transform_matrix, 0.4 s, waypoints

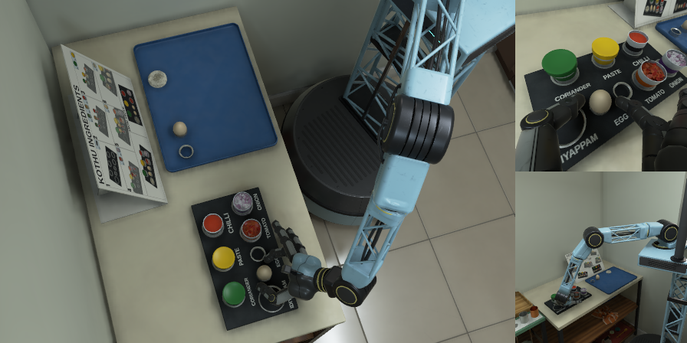R 730 306 48, 43 -60 -67, -77 -63 6, 53, tips 0 -41 176, 30 126 156, 0 36 178, -30 126 155. Camera 1029 518 1702, -25 -26 -93, -81 59 6
matrix: 0.463 -0.775 0.431 0.730 -0.495 -0.629 -0.599 0.306 0.735 0.064 -0.675 0.048; gripper: 0.053; thumb: 0.000 -0.041 0.176; index: 0.030 0.126 0.156; middle: 0.000 0.036 0.178; ring: -0.030 0.126 0.155

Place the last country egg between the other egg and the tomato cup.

matrix: 0.463 -0.775 0.431 0.730 -0.495 -0.629 -0.599 0.306 0.735 0.063 -0.675 0.056; gripper: 0.056; index: 0.030 0.126 0.155; middle: 0.000 0.038 0.178; ring: -0.030 0.126 0.156
